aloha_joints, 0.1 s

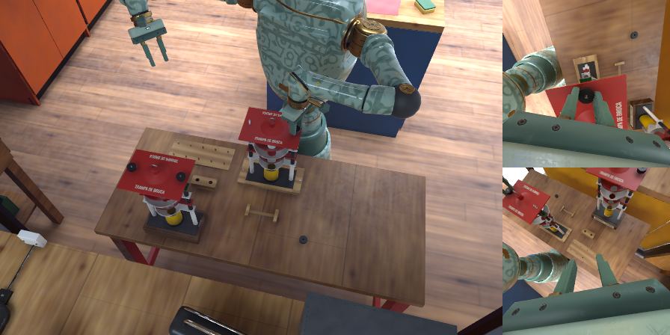R joints 90 64 -60 98 -106 108 -65, 488 -288 465, 20 49 -85, 93 -37 0, 36. L joints 106 50 -97 129 129 -105 21, 359 187 329, 0 1 -100, 100 -1 0, 27. Torso joints 375. Base. Camera 1120 629 1365, -43 -37 -82, -61 79 -3
[1.844, 0.872, -1.691, 2.250, 2.257, -1.839, 0.366, 0.25, 1.573, 1.109, -1.039, 1.705, -1.845, 1.877, -1.133, 0.33, 0.375, 0.000, 0.000, 0.000]

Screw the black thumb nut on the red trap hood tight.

[1.770, 0.877, -1.609, 2.246, 2.272, -1.904, -0.074, 0.17, 1.573, 1.109, -1.039, 1.705, -1.845, 1.877, -1.133, 0.33, 0.375, 0.000, 0.000, 0.000]
